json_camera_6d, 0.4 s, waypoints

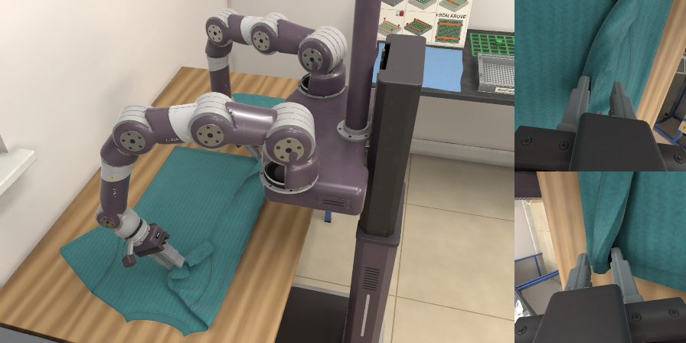R 23 -53 1693, 62 77 13, -69 46 55, 28. L -219 240 1339, 60 63 49, 76 -27 -59, 28. Base. Camera 1090, -4 -76 -65
{"right": {"position": [0.023, -0.053, 1.693], "rotation": [-0.367, 0.434, -0.823, -0.694, 0.461, 0.553], "gripper": 0.028}, "left": {"position": [-0.219, 0.240, 1.339], "rotation": [0.242, -0.726, 0.644, 0.759, -0.271, -0.591], "gripper": 0.028}, "base": [0.000, 0.000, 0.000]}

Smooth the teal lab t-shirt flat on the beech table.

{"right": {"position": [0.017, -0.055, 1.693], "rotation": [-0.367, 0.434, -0.823, -0.694, 0.462, 0.553], "gripper": 0.028}, "left": {"position": [-0.225, 0.237, 1.340], "rotation": [0.234, -0.732, 0.640, 0.763, -0.270, -0.587], "gripper": 0.028}, "base": [0.000, 0.000, 0.000]}
